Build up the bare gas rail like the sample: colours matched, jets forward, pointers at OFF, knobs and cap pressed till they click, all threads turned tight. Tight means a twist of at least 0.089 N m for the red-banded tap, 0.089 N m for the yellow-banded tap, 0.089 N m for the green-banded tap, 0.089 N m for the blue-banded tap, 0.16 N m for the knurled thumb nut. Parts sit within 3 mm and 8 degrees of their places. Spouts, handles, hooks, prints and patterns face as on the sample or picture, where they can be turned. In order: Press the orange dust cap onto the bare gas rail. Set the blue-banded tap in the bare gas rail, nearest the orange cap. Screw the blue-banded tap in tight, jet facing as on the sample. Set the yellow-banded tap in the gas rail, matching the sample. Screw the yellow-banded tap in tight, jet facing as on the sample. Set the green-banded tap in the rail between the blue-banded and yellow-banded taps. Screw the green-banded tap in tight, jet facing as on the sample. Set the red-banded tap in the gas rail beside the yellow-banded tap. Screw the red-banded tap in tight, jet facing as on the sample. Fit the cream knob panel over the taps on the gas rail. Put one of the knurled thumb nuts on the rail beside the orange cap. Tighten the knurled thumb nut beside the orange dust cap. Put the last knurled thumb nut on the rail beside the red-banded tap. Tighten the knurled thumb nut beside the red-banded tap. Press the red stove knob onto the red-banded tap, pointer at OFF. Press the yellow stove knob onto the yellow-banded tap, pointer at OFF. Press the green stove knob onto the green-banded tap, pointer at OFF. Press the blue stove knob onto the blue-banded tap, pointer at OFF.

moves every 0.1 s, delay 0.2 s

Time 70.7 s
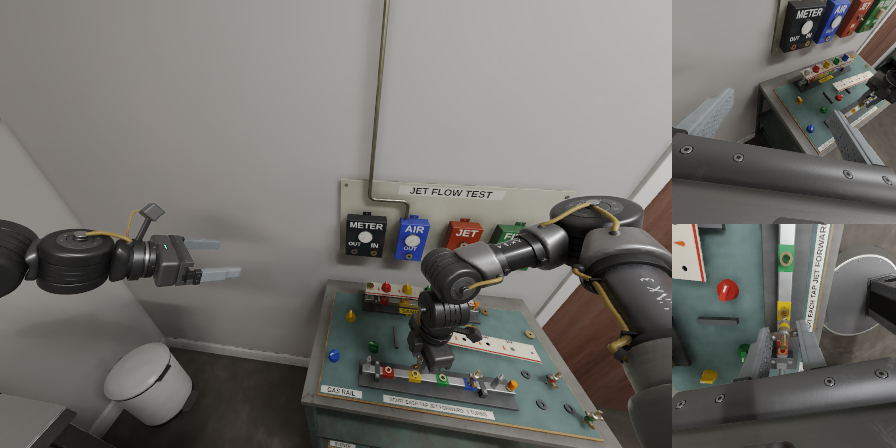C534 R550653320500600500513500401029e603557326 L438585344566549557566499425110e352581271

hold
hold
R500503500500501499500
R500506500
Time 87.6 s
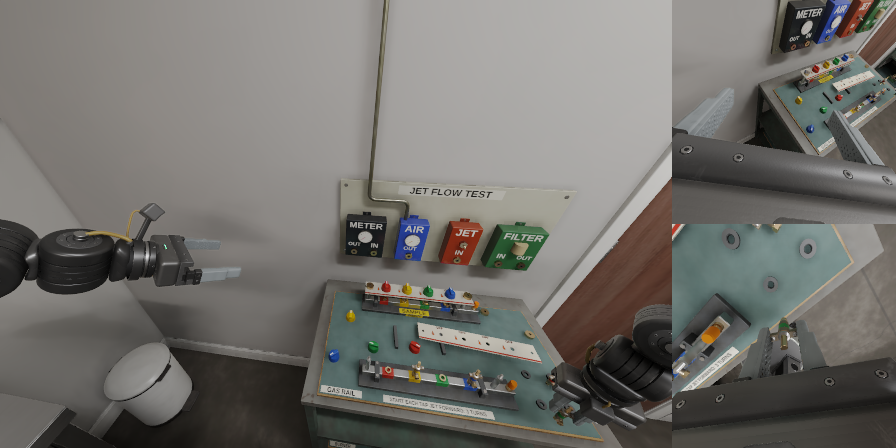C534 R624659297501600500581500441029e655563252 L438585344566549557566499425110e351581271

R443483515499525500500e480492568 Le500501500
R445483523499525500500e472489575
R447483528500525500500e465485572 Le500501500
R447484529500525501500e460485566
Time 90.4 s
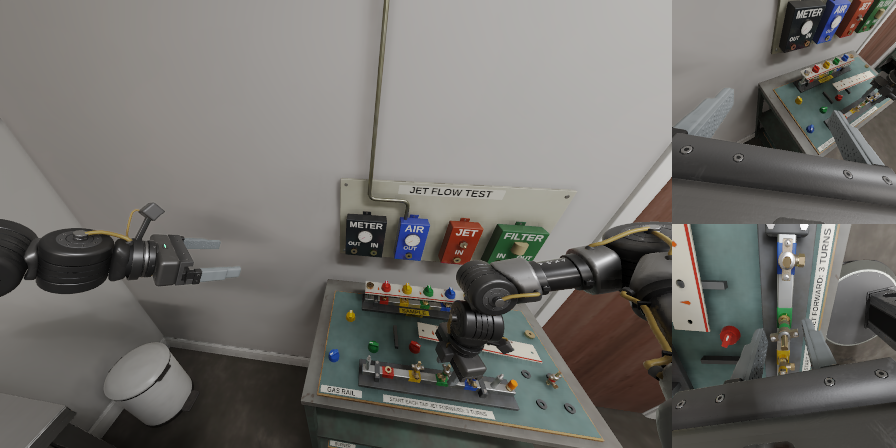C534 R567658318500600500512500401041e621561315 L438584344566549557566499425110e352581271

hold
hold
hold
R500499500500488500500
R500499500500475500500
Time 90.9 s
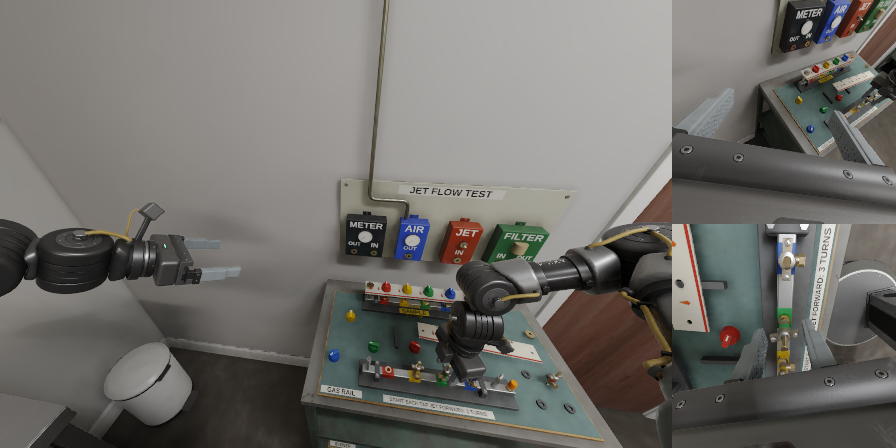C534 R567658318500600500512500401041e621561315 L438584344566549557566499425110e352581271

R500500500500462500500e498496501
R500500500500453500500
R500500500500449500500
R500500500500448500500
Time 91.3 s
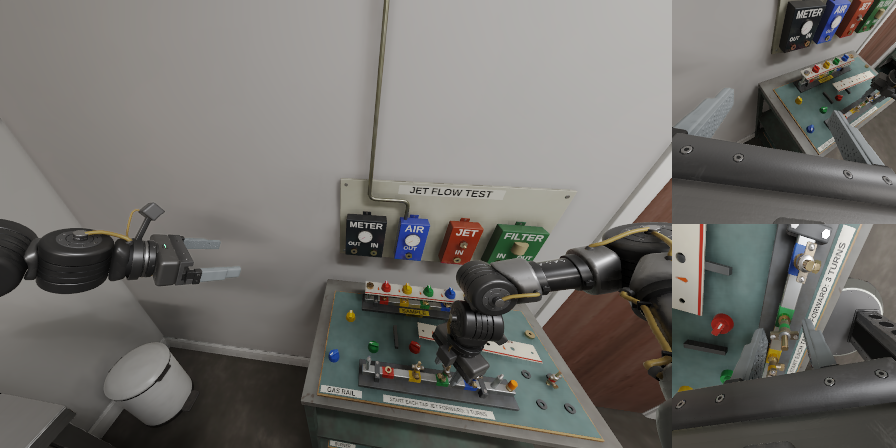C534 R567658318500600500541500409041e620561315 L438584344566549557566499425110e352581271

R500500500500448500500
R500499500500447500500e500498501
R500500499500448500500
R499500500500448500500
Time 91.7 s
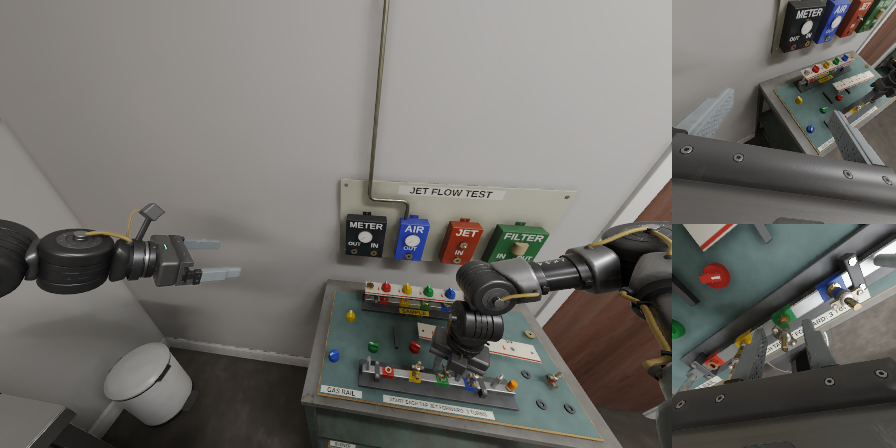C534 R567659318500600500592500460041e620561315 L438585344566549557566499425110e352581271

R499499500500448500500e499498500
R500499500500449500500
R500500500500457500500
R499501501500467500500
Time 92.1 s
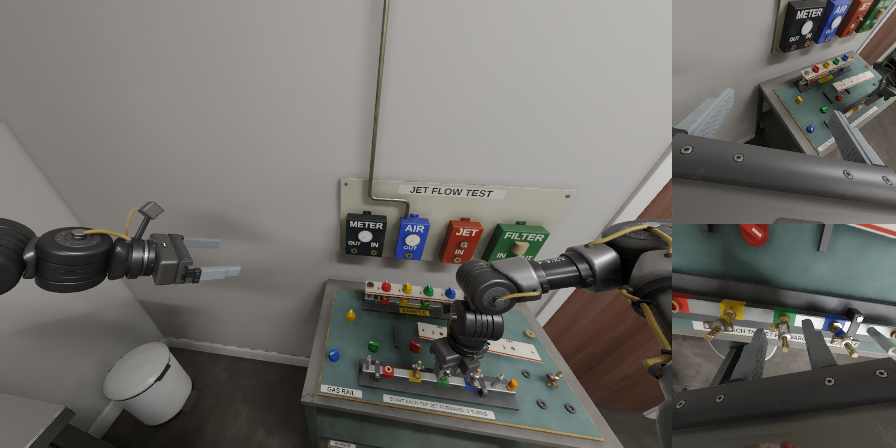C534 R567658318500600500595500532041e620560316 L438584344566549557566499425110e352580271

R494500506500481500500
R490500512e489497509
R492500517e491496508
R499500518e497497503
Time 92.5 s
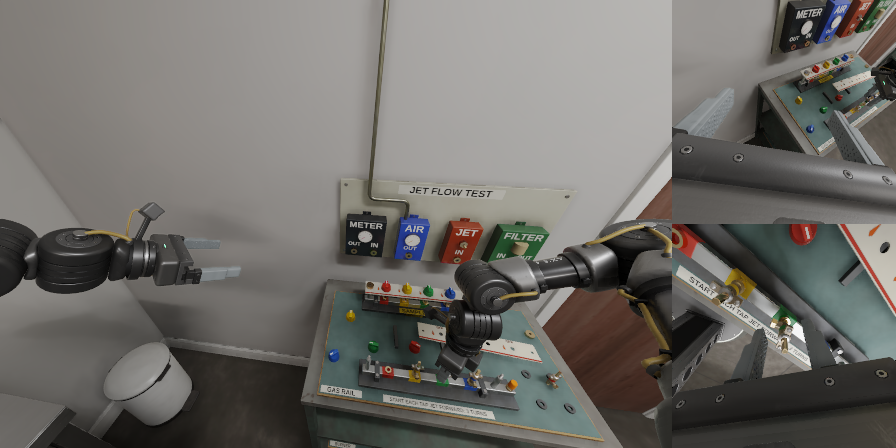C534 R566658319500600500569500572041e619560317 L438584344566549557566499425110e351581271

R511500517e507497495
R520499514
R520499508
R516500501
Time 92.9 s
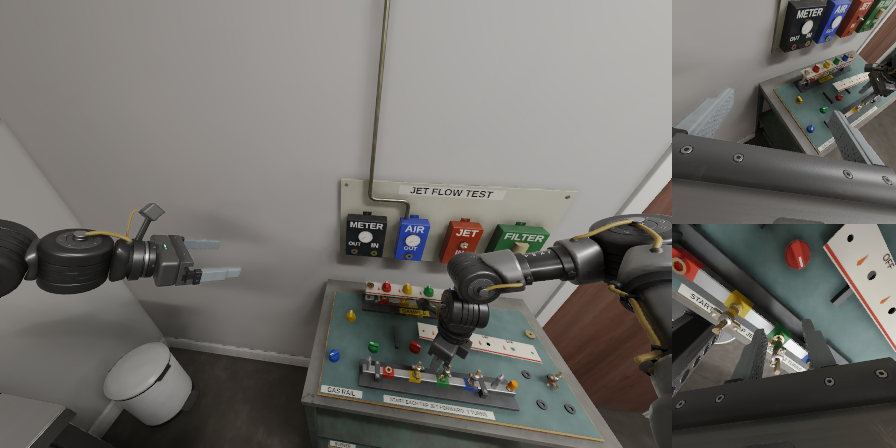C534 R566658326500600500568500573041e618559318 L438585344566549557566499425110e352581271

R517500491
R520500483
R515500481
R506500484
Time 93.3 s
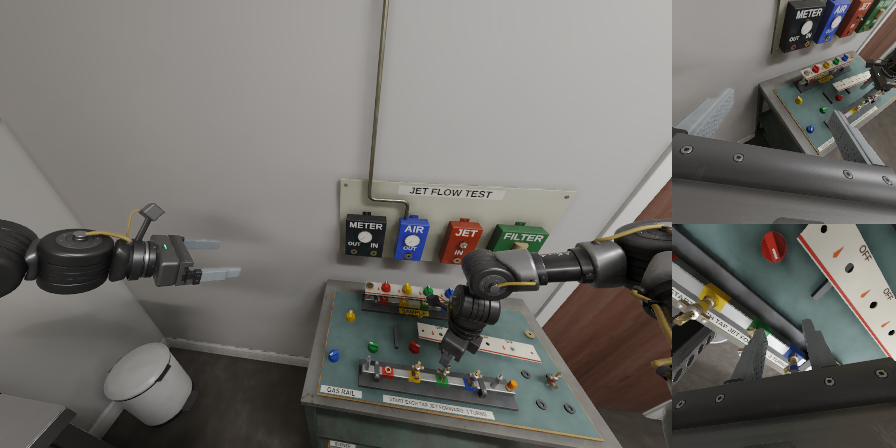C534 R573658327500600500569500573041e624559313 L438585344566549557566499425110e352581271

R495500486
R487500486
R484500490
R486500496
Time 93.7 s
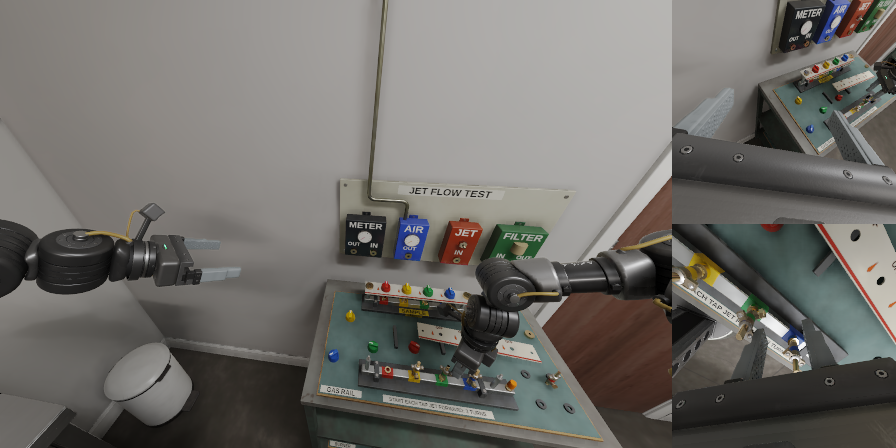C534 R576658320500600500569500573041e627559309 L438585344566549557566499425110e351581271

R483500508
R480500517
R484500519e484497514
R493499516e493496507
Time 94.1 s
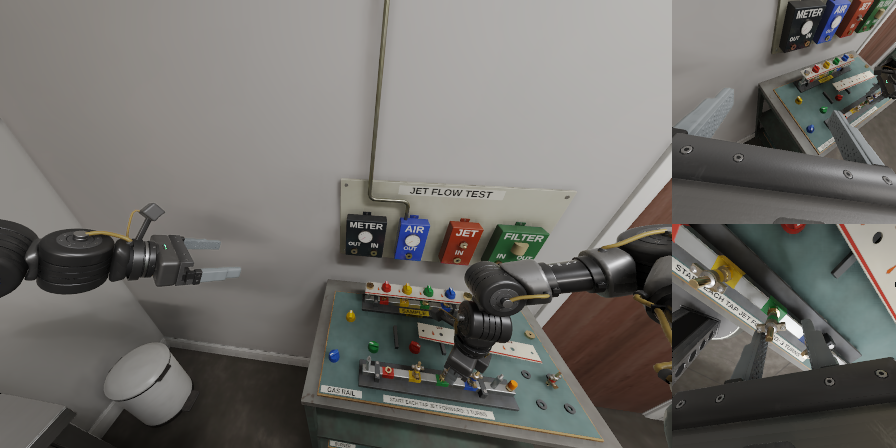C534 R571659318501600500569500573041e623560314 L438585344566549557566499425110e352581271

R505499514e503497499
R514500514e509498492
R516500510e510497492
R514500503
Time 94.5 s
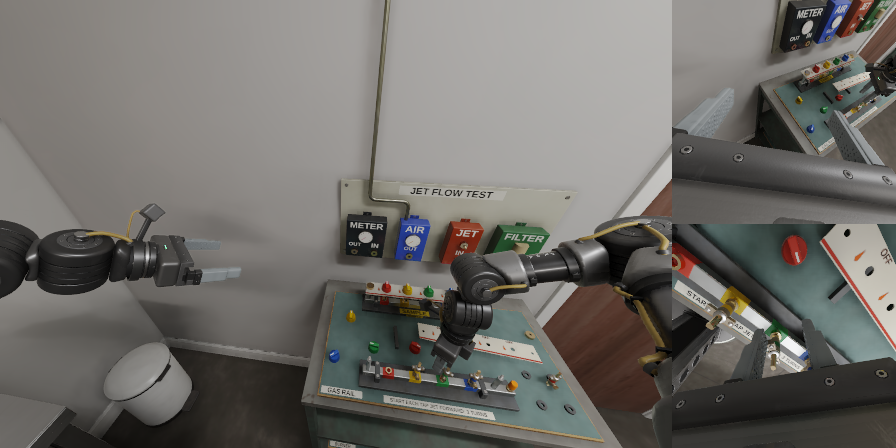C534 R567659325500600500569500573041e619559317 L438585344566549557566499425110e352581271

R516500492
R520500482
R516500481
R506499484
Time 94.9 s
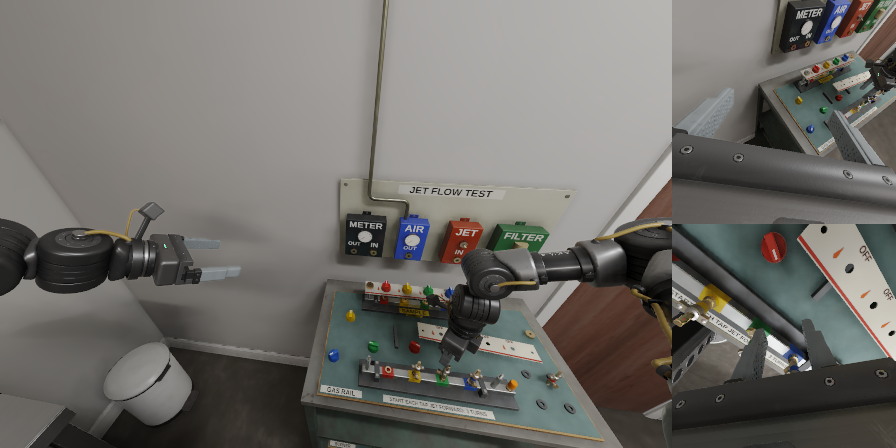C534 R572658327500600500569500573041e623558313 L438584344566549557566499425110e351581271

R495500486
R487500486
R485500489
R486500496
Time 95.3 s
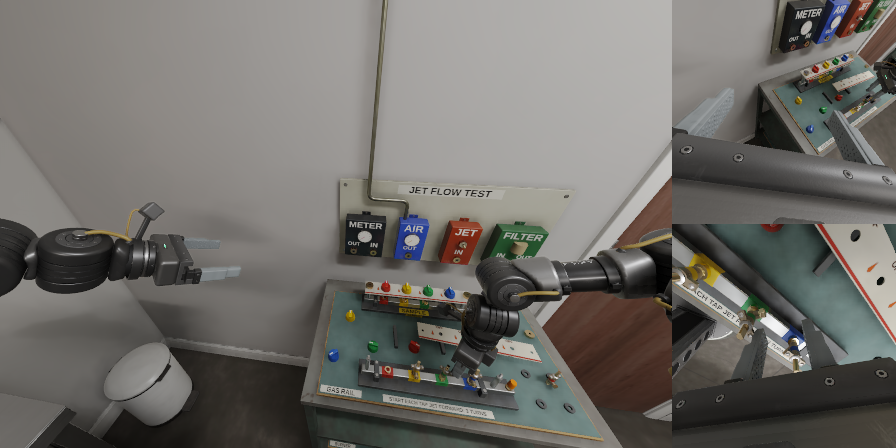C534 R576658320500600500569500573041e627559309 L438584344566549558566499425110e351581271

R483500508
R480500518
R484500519
R494500515
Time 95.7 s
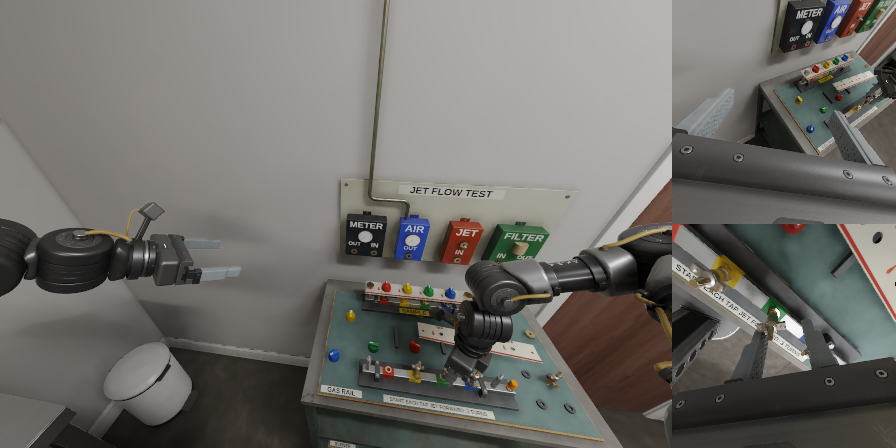C534 R570658318500600500569500573041e623560314 L438584344566549557566499425110e351581271

R505499514
R513499515
R515500510e509495492
R514500503
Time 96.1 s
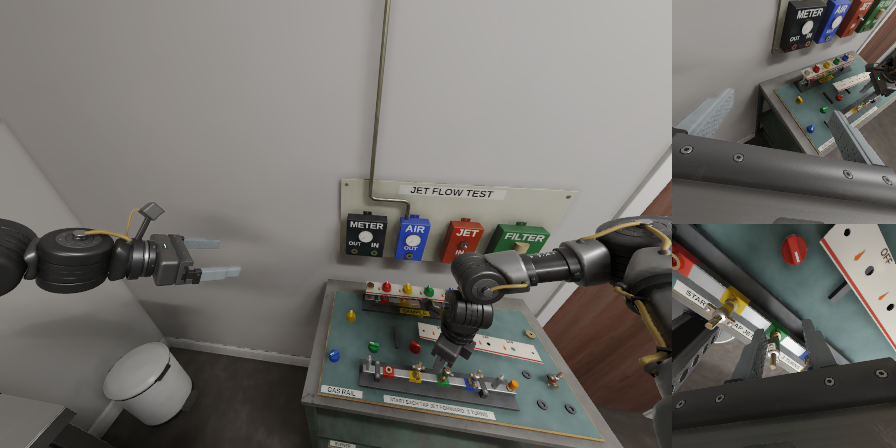C534 R567658325501600500569500573041e619559316 L438584344566549557566499425110e352581271

R517500491
R520500482
R515500481
R506500484
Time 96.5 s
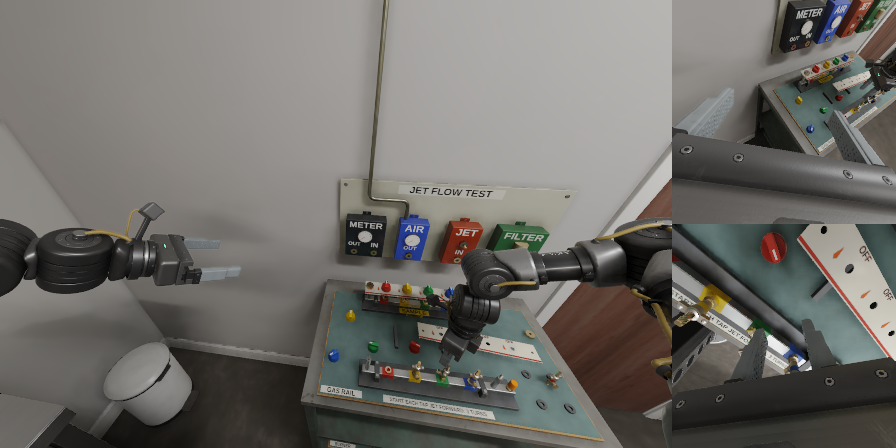C534 R572658327500600500569500573041e623558313 L438584344566549557566499425110e351581271

R495500486
R488500486
R489500490
R495499495
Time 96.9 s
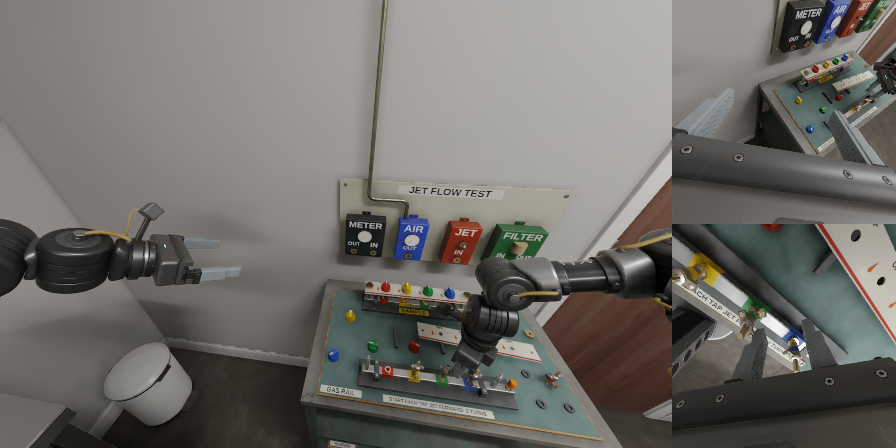C534 R576658320500600500569500573041e627559309 L438584344566549558566499425110e351581271

hold
hold
hold
hold
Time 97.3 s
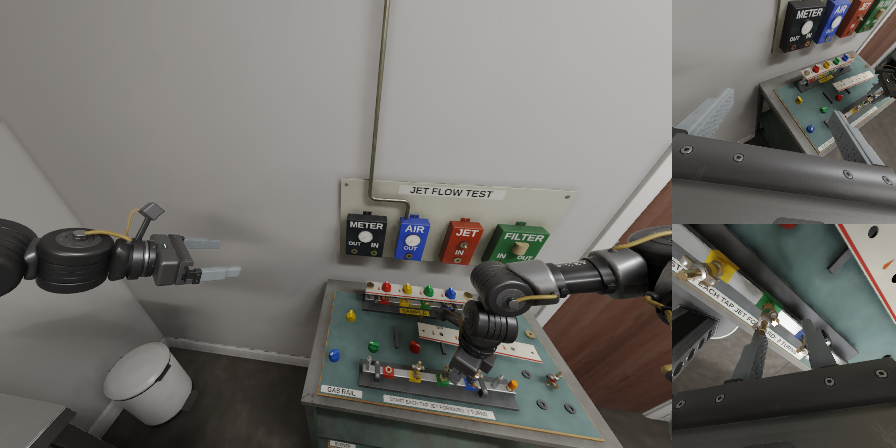C534 R573658317500600500569500573041e626559311 L438584344566549557566499425110e352581271

R495500495
R490500491
R485500498
R483500508500498500500
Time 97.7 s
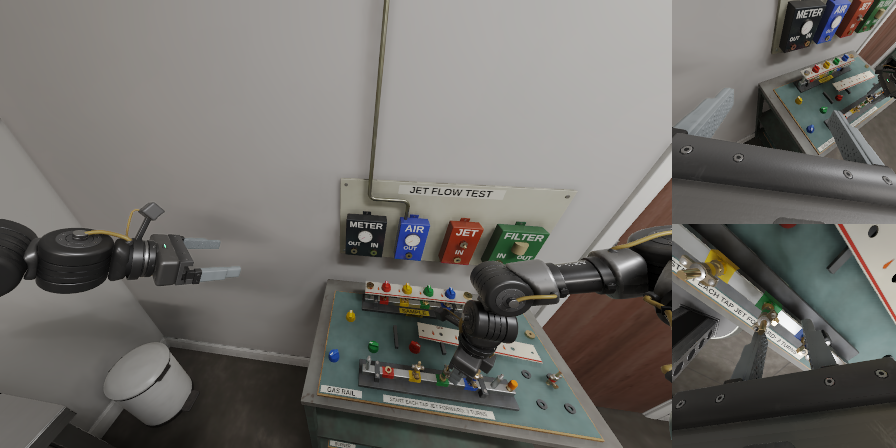C534 R573658317500600500569500573041e625559311 L438584344566549557566499425110e352581271

R488500509500487500500
R495500504500476500500e495498505
R500500500500470501500e500496501
R501500499500471501500
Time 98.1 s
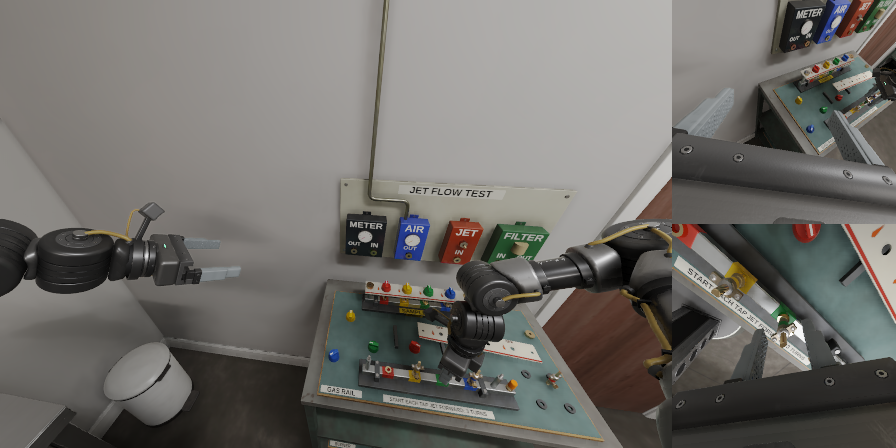C534 R567658318500600500567500575041e620560316 L438584344566549558566499425110e352581271

R501500499500481500500
hold
hold
hold
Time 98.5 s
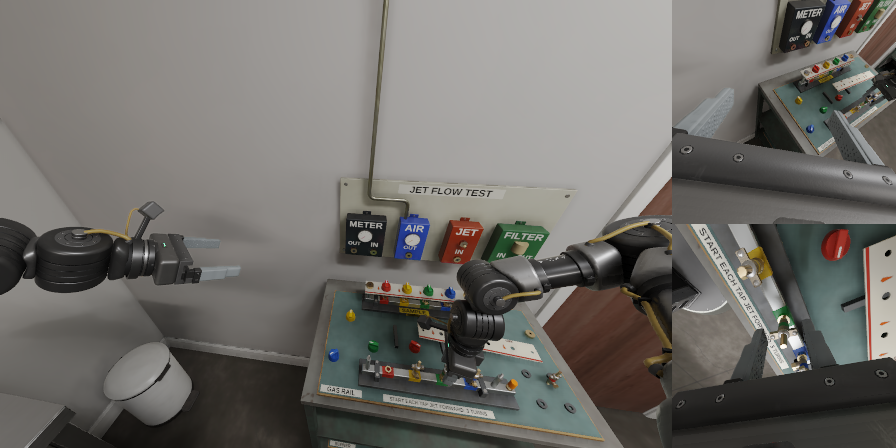C534 R567658318500600500533500594041e620558316 L438584344566549558566499425110e351580271

R500500500500503500500
R500501500500504500484
R500501500500503500500
hold
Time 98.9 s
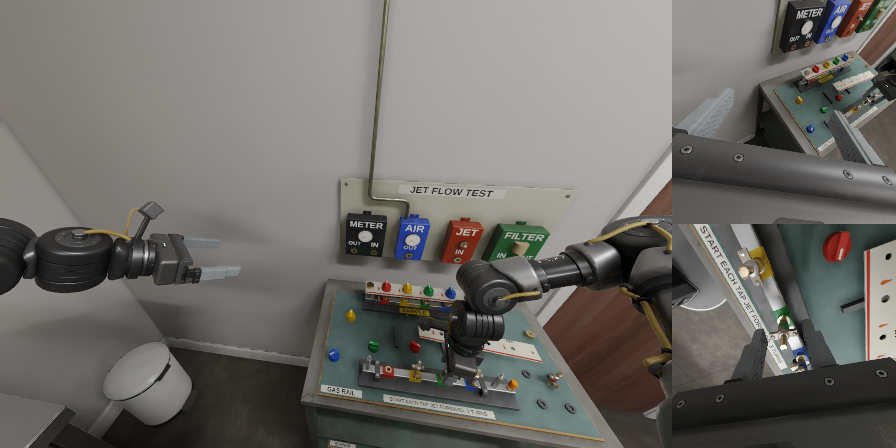C534 R567658318500600500532500595041e620558316 L438584344566549557566499425110e352580271

hold
R500500500
hold
R500500500500502500494
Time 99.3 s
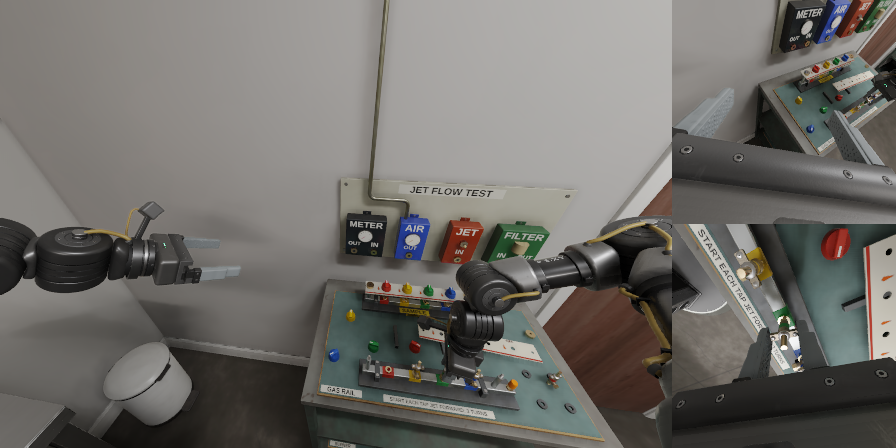C534 R567658318500600500534500594030e620559316 L438584344566549557566499425110e352580271

R500500500500512500500
R500500500500523500500
R500500500500536500500
R500500500500544500500
R500500500500548500500e500500500
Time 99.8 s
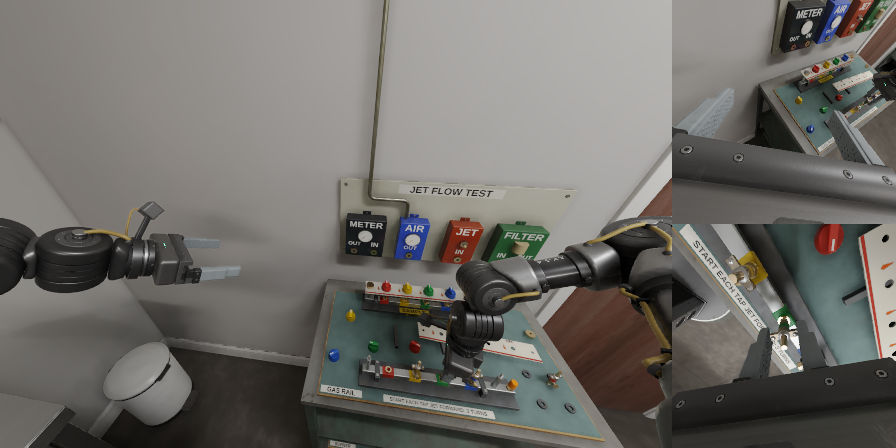C534 R567658318500600500548500587029e620559316 L438584344566549557566499425110e352580271

R500500500500549500500
R500500500500549500500
R500500500500547500500
R500500500500538500500e500498501
